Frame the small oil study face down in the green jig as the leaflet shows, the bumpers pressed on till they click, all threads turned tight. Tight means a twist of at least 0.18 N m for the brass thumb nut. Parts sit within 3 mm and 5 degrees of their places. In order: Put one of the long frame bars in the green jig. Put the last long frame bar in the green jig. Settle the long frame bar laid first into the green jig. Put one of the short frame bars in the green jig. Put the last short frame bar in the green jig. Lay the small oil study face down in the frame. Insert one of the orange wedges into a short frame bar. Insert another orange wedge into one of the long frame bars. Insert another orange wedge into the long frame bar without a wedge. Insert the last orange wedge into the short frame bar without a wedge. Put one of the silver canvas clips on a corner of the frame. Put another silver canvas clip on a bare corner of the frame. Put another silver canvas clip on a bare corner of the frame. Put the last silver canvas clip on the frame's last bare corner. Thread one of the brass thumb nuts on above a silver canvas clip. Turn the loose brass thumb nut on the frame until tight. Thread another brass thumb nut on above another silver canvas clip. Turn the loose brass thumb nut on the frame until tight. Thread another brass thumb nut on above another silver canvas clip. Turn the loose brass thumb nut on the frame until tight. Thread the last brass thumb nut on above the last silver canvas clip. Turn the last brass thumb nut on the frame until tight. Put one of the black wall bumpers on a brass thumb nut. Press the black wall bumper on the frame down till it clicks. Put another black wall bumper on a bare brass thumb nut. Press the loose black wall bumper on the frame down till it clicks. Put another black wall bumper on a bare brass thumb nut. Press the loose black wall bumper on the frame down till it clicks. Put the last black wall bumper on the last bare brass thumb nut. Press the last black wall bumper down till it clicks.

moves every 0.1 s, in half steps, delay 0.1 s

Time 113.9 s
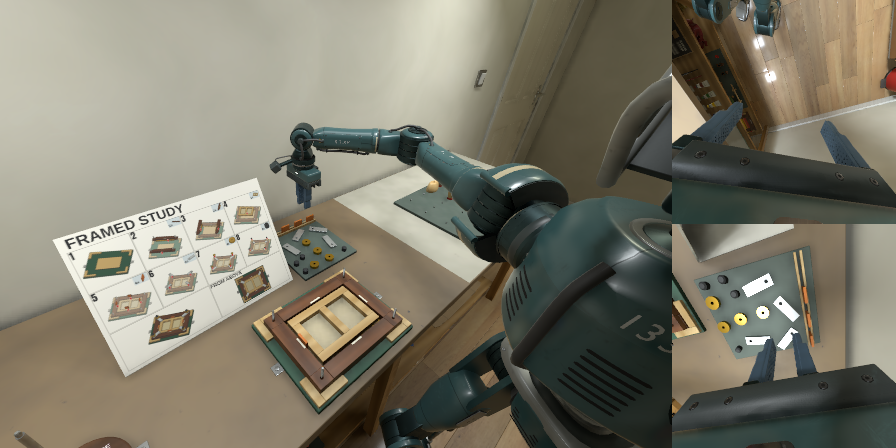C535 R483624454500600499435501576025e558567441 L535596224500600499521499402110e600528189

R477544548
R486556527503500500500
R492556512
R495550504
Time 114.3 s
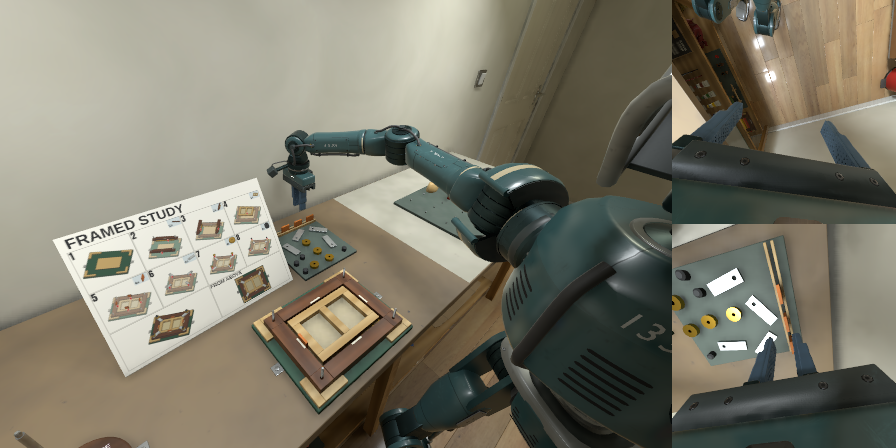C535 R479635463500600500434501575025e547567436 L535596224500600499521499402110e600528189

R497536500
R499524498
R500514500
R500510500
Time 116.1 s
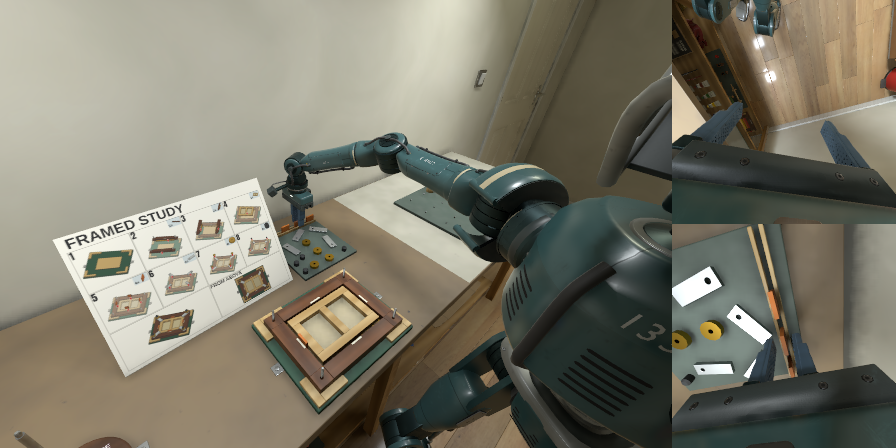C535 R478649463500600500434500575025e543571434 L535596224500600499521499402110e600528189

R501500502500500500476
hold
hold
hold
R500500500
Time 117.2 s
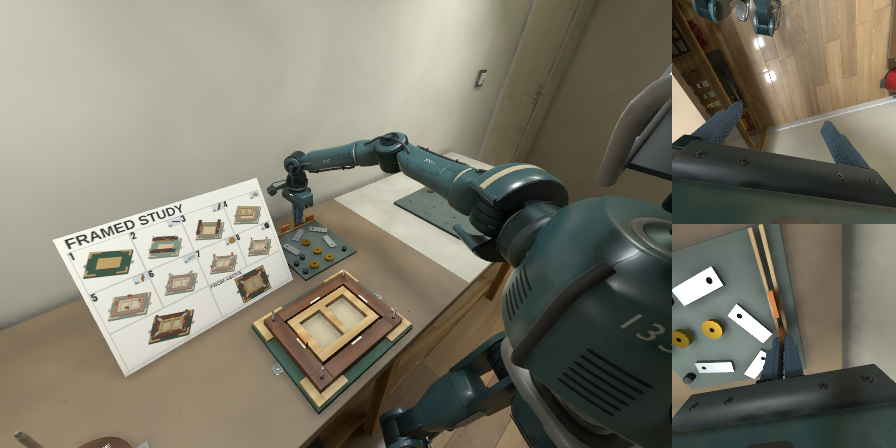C535 R478646463500600500434500575005e544570435 L535596224500600499521499402110e600528189

R517438460
R530436436
R545444413
R564462401497500500500
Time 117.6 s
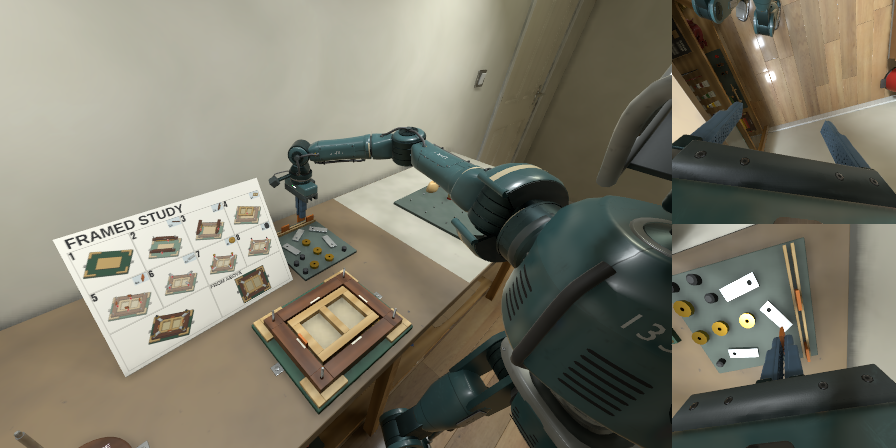C535 R484633450499600501434499575005e558568441 L535596224500600499521499402110e600528189

R577478395
R587492395e581528514
R592498391e572530508
R589502388e559528503
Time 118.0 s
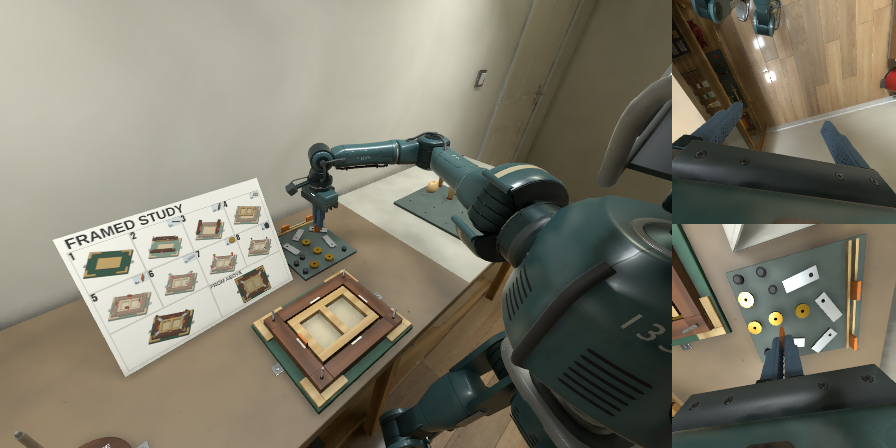C535 R498630432499600501434499575005e571572444 L535596224500600499521499402110e600528189

R583502387e541518500
R564500383e513504500
R546502377e480490501
R527502369e441478497
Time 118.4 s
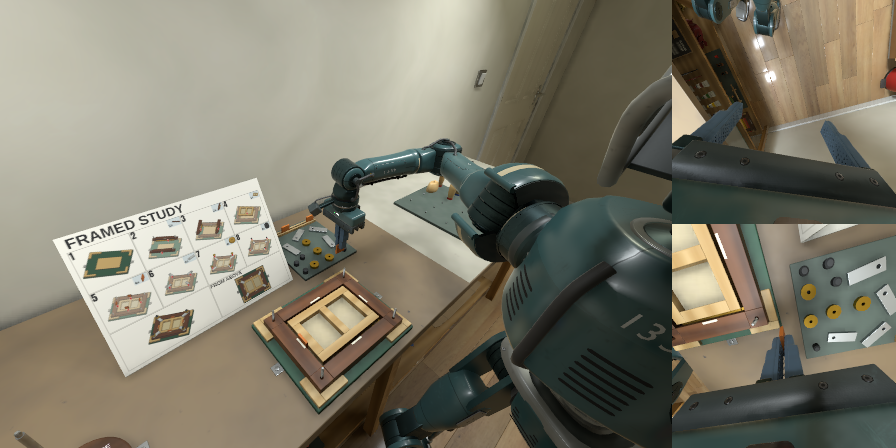C535 R514630405499600501434499575005e579575444 L535596224500600499521499402110e600528189

R515502361e407466491
R508500362e383456480
R507502364e367452464
R508506371e367454449
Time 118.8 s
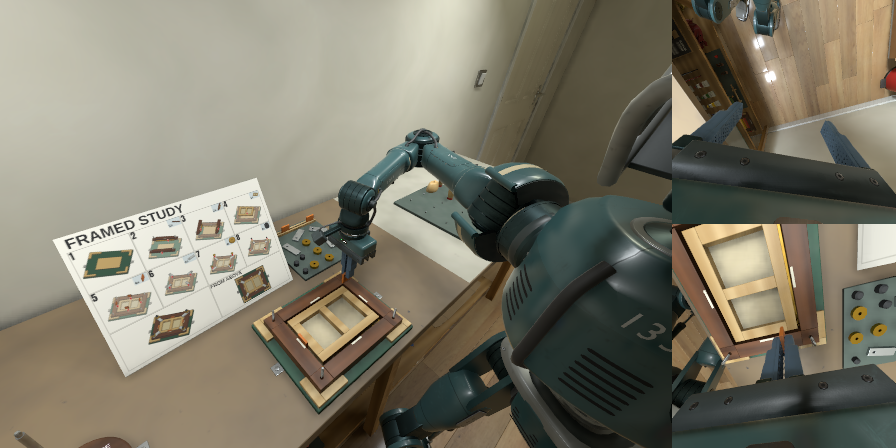C535 R517630377499600501434499575005e556567440 L535596224500600499521499402110e600528189

R510512383e377464438
R512522402e397476437
R512530420e415488438
R511532444e441496453
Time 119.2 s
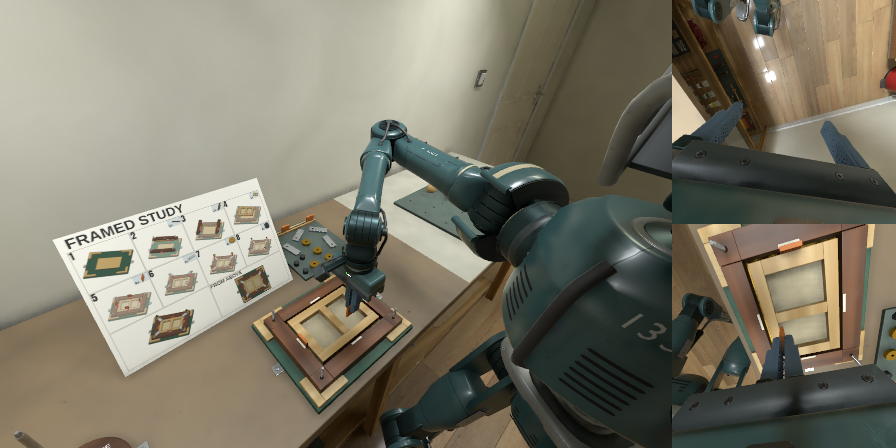C535 R519633358500600500434500575005e538561430 L535596224500600499521499402110e600528189

R508530462
R506526479
R504520489
R503514495
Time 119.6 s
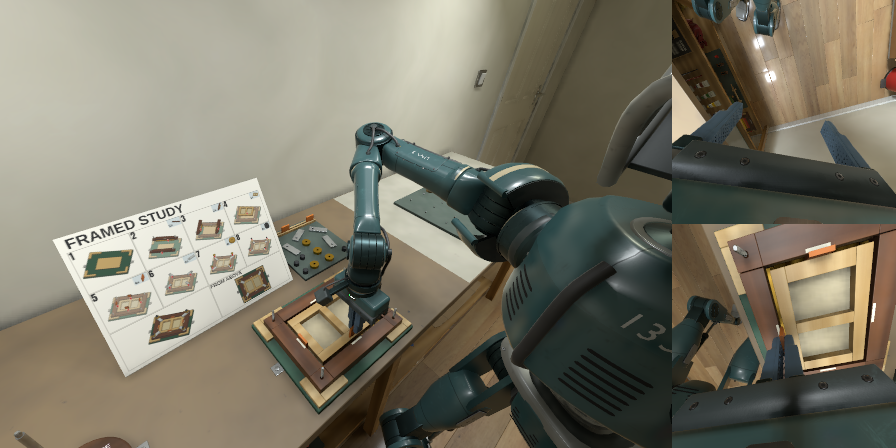C535 R520639350500600500434500575005e528562422 L535596224500600499521499402110e600528189

R502510499
hold
hold
hold
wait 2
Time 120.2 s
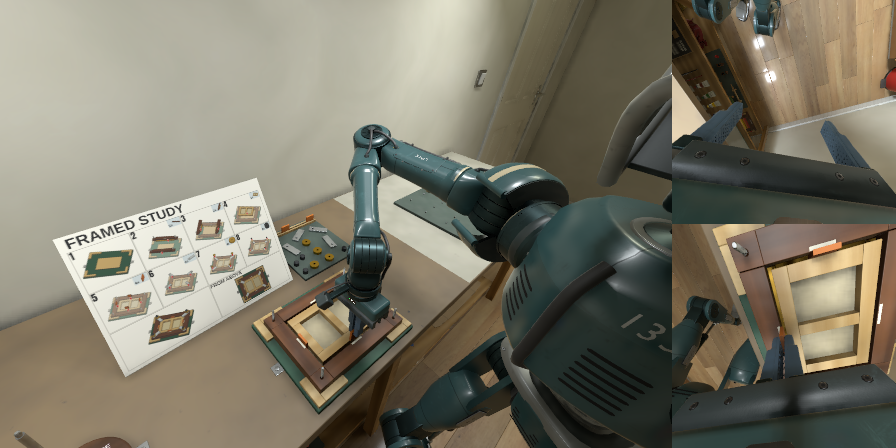C535 R520641350500600500434500575005e527563422 L535596224500600499521499402110e600528189

R500502500
R500508500500498503500
R501512502
R501512502
R500510500
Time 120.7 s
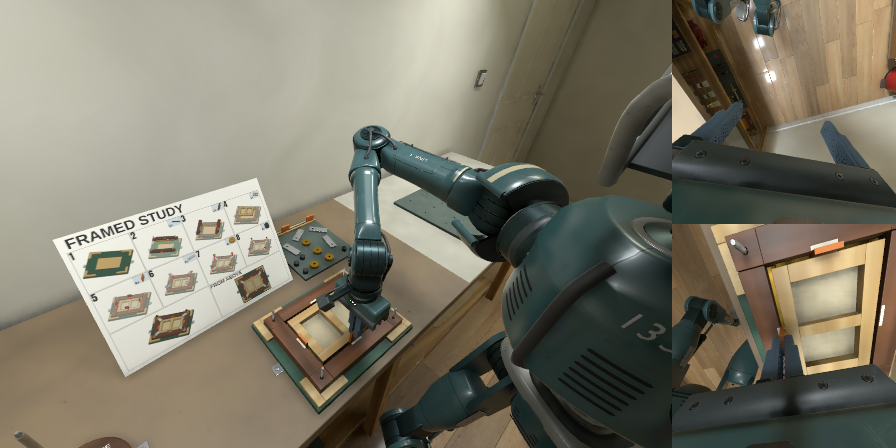C535 R521643350499600500433500575005e527564422 L535596224500600499521499402110e600528189

R500512500
R500512500
R500512500
R500512500
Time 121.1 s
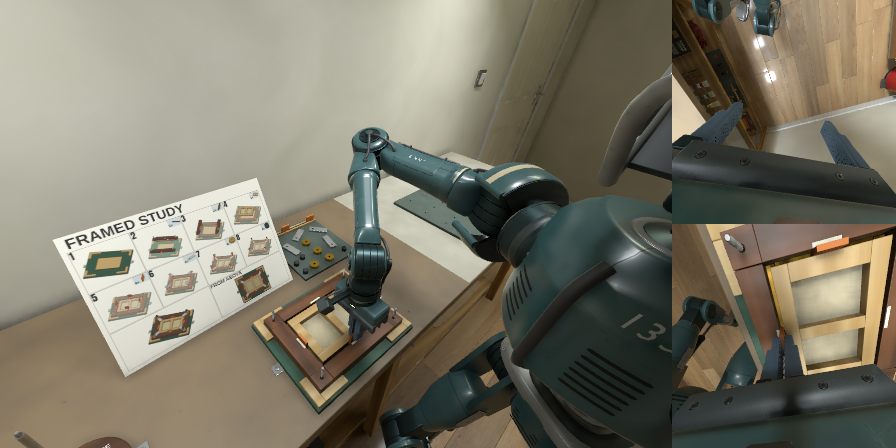C535 R520645350499600500433500575005e527564421 L535596224500600499521499402110e600528189

R500510500
R500508500
R500508500
R500506500
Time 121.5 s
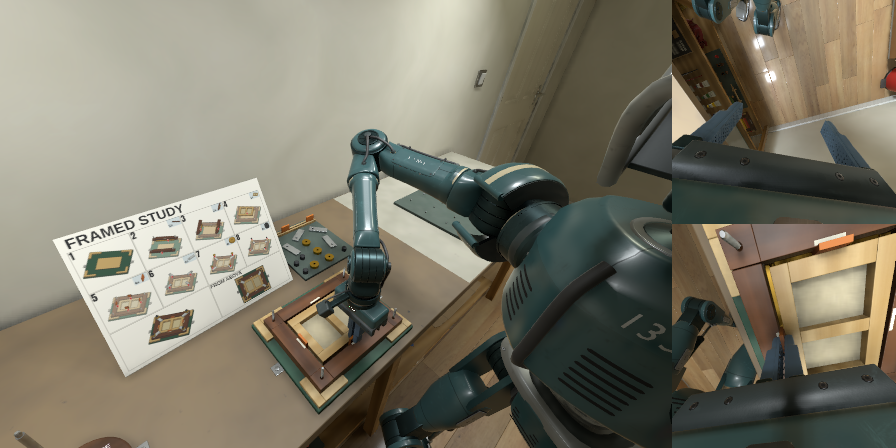C535 R520647350499600500433500575005e526566421 L535596224500600499521499402110e600528189

hold
hold
R500502500500500500514
hold
hold
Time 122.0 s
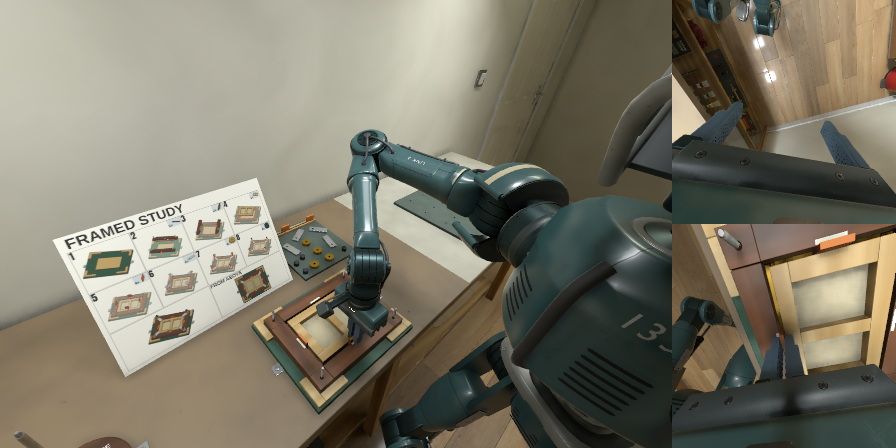C535 R520647350499600500433500575015e526566421 L535596224500600499521499402110e600528189

hold
hold
hold
hold
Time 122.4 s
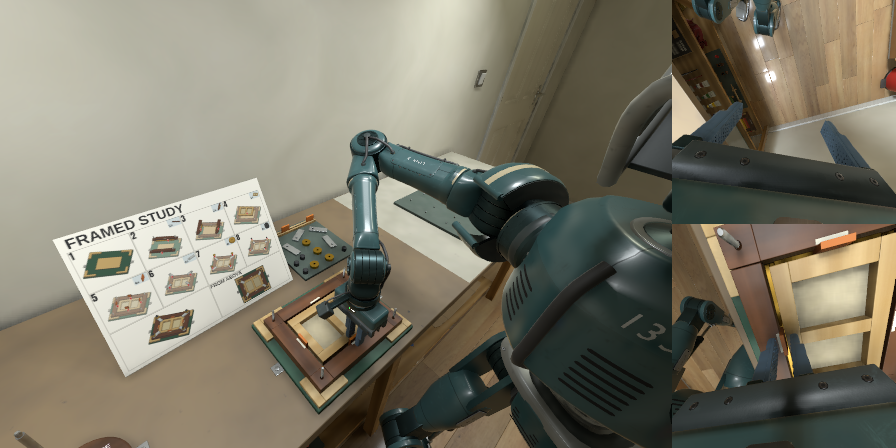C535 R520647350499600500433500575019e526566421 L535596224500600499521499402110e600528189

hold
R500498500
R498488501500502500500
R497474505500506500500
R491454518500516500500
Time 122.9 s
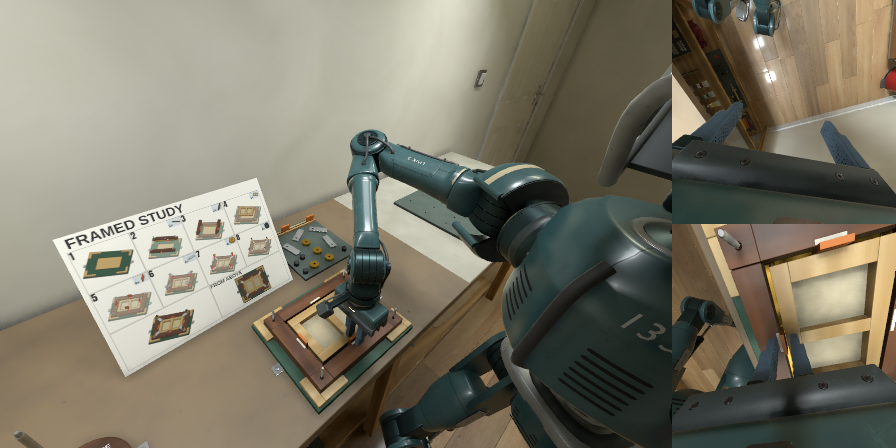C535 R520646350499600500434500575019e526565421 L535596224500600499521499402110e600528189

R481442534500530500500
R469444557500550500500
R461454576500568500503
R454470592500580500500
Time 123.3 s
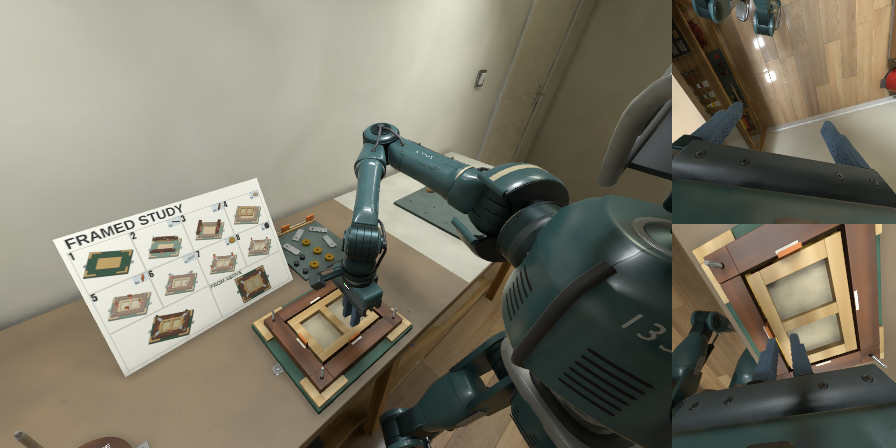C535 R516635360499600500457500590020e539563432 L535596224500600499521499402110e600528189

R451484598500584500500
R451496600502586499500
R449500599502586499500
R449502599502588499500
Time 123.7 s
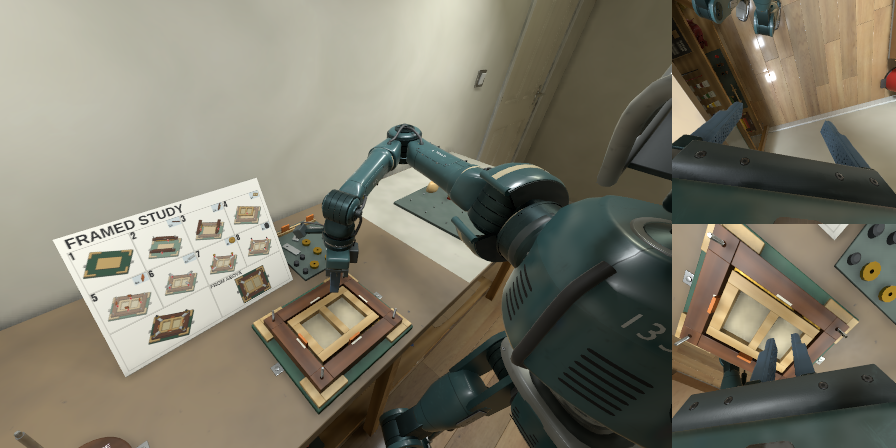C535 R505631380500600499516501599022e553567439 L535596224500600499521499402110e600528189

R449502599501586502503
R449500599501586502500
R449500599503586500500
R449500602503588500500
